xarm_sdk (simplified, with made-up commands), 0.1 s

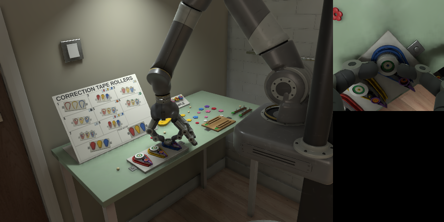R 476 101 29, -4 -3 -100, -81 -59 4, 27, tips 0 -28 158, 30 101 173, 0 23 160, -30 107 171. Base. Camera -177 801 569, 63 -67 -39, -75 -66 -7
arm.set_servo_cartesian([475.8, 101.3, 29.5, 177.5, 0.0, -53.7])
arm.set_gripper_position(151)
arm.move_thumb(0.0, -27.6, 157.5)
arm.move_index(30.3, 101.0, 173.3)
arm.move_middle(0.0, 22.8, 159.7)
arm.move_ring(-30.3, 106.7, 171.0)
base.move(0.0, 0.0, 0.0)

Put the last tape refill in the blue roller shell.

arm.set_servo_cartesian([475.7, 101.2, 25.6, 177.5, -0.1, -53.7])
arm.set_gripper_position(68)
arm.move_thumb(0.0, -24.8, 156.4)
arm.move_index(30.3, 100.6, 173.4)
arm.move_middle(0.0, 19.0, 157.8)
arm.move_ring(-30.3, 106.6, 171.0)
base.move(0.1, 0.0, 0.0)
